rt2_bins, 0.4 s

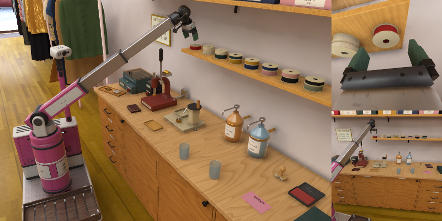R 224 1056 587, -5 35 -93, -99 -14 0, 94. Camera 1902 104 983, -81 37 -45, 41 91 0

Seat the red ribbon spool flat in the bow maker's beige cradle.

0 126 137 129 128 128 128 1
